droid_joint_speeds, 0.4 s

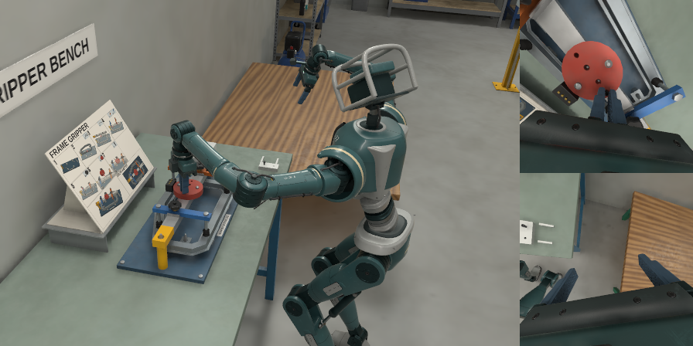R joints 129 66 -103 105 -86 91 -4, 477 -340 255, 40 -4 -91, 61 -73 30, 110. L joints 105 65 -91 80 -87 105 -104, 480 446 167, 0 1 -100, -87 49 1, 8. Torso joints 335. Base. Camera -434 1545 1086, 43 -74 -51, -85 -52 5

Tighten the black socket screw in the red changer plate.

[0.00, 0.00, 0.00, 0.00, 0.00, 0.00, 0.00, 0.00, -0.04, -0.01, 0.05, -0.01, -0.02, 0.03, -2.02, 1.00, 0.001, 0.000, 0.000, 0.000]
